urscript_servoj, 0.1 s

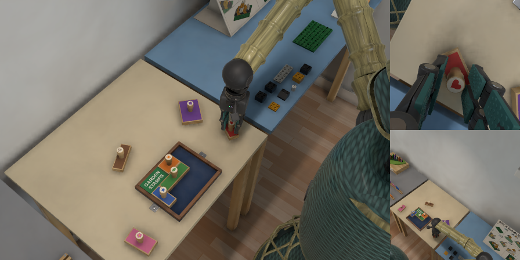R joints 129 48 59 136 -72 -73 -19, 498 -143 53, 0 0 -100, 99 12 0, 31. Torso joints 433. Camera 246 649 1170, 25 -52 -81, -90 -44 0
servoj([2.2445, 0.8408, 1.0372, 2.3744, -1.2582, -1.2667, -0.3252])
rq_move(185)
set_torso([0.433])

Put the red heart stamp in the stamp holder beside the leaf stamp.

servoj([2.2443, 0.8408, 1.0364, 2.3737, -1.2580, -1.2665, -0.3263])
rq_move(233)
